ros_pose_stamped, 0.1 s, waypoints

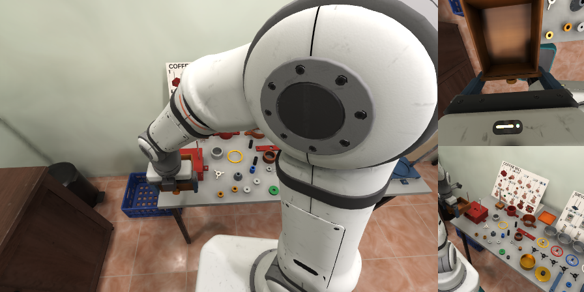R 269 309 177, 0 0 -100, 14 -99 0, 105. Base. Camera -1 156 731, 63 5 -78, 8 -100 0
pose: {position: {x: 0.2685, y: 0.3087, z: 0.1769}, orientation: {x: 0.998, y: 0.069, z: -0.001, w: 0.001}}
gripper: {position: 0.1054}
base: {forward: 0.0000, left: 0.0000, turn_left: 0.000}

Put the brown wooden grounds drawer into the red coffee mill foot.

pose: {position: {x: 0.2632, y: 0.3076, z: 0.1467}, orientation: {x: 0.997, y: 0.071, z: 0.001, w: -0.001}}
gripper: {position: 0.0950}
base: {forward: -0.0002, left: 0.0000, turn_left: -0.001}
